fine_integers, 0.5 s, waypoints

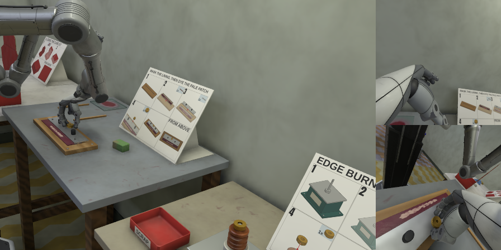R 502 -88 43, 1 0 -100, -57 82 -1, 33, tips 15 26 134, 26 75 135, 7 75 135, -11 43 71. L 639 111 346, 41 -73 -56, -91 -31 -26, 104, tips 9 10 133, 25 -112 135, 7 -113 135, -11 -113 131. Camera 199 -1450 558, 51 79 -34, 86 -51 9
50235,-8753,4348,-9389,29822,-9,3281,1451,2585,13402,2576,7487,13548,660,7485,13501,-1063,4348,7133,63908,11118,34640,19320,-15950,12476,10370,877,987,13310,2492,-11247,13484,653,-11253,13532,-1135,-11320,13130

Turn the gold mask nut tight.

50142,-8568,4418,-23062,21291,-44,3280,1437,2597,13401,2579,7470,13552,660,7490,13498,-1064,4348,7065,63888,11172,34649,19307,-15956,12478,10370,877,987,13311,2492,-11248,13484,653,-11251,13532,-1135,-11320,13130
